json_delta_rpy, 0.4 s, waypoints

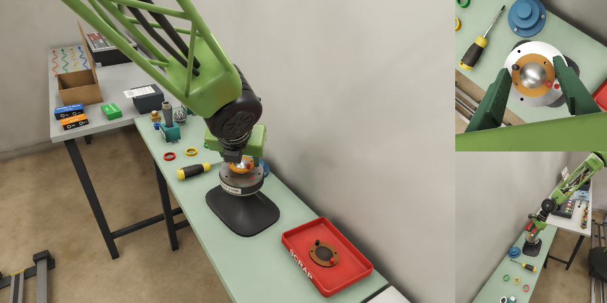R 1001 -102 142, 53 8 -85, 14 -99 -1, 59. Base. Camera 504 -286 530, 75 33 -57, 39 -92 -2

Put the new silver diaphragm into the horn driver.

{"arm": {"position": {"x": -0.1, "y": -0.2, "z": -8.5}, "rotation": {"roll": 0.0, "pitch": 0.0, "yaw": -0.5}, "grip": 0.52}}
